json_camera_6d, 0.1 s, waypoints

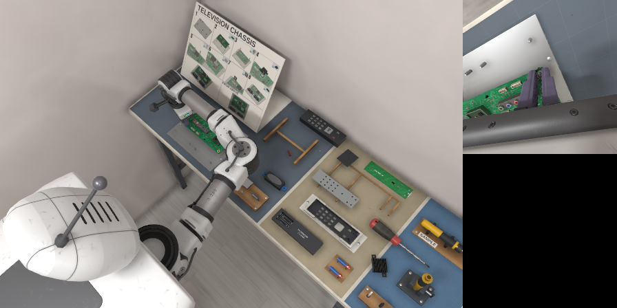R -170 -120 1528, 11 49 87, -52 -71 46, 8. Base. Camera 1282, -10 -48 -87
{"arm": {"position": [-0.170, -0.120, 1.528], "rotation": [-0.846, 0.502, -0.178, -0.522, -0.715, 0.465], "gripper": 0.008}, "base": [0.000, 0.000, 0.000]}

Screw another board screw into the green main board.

{"arm": {"position": [-0.169, -0.120, 1.528], "rotation": [-0.906, -0.314, 0.283, 0.410, -0.815, 0.409], "gripper": 0.000}, "base": [0.000, 0.001, -0.001]}
